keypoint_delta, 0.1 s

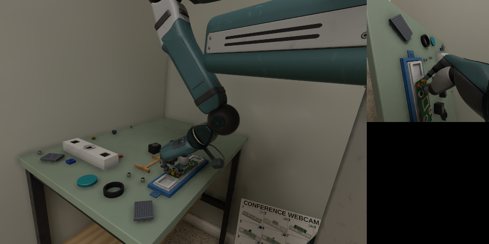R -9 295 509, 0 90 44, -100 -1 2, 4, tips 15 32 125, 16 59 126, 6 43 74. Base. Camera 1133, 2 26 96, 100 -8 0

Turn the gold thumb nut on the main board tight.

R495490537504521424516521438t504513495i502489496m500500498 B500500500
